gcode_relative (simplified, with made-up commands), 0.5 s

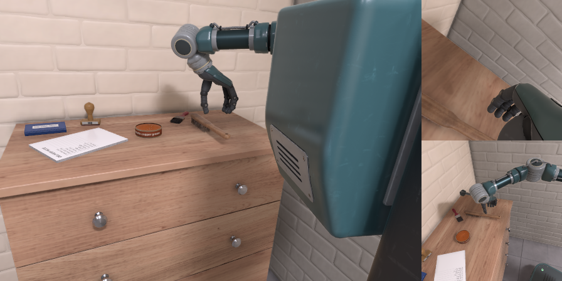R 586 94 97, -1 -1 -100, 27 -96 1, 49, tips 15 15 124, 21 79 126, 4 79 125, -12 80 122, -27 80 109. Camera -243 255 310, 92 -17 -35, -16 -99 6

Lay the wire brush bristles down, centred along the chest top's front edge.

G91 G1 X0.4 Y-2.9 Z-51.8 A0.0 B0.0 C0.0 S34.6
M100 (thumb) 0.2 1.7 -0.1
M100 (index) -0.1 -3.2 0.0
M100 (middle) 0.0 -3.3 0.0
M100 (ring) 0.0 -2.5 0.0
M100 (little) 0.0 -1.5 0.0
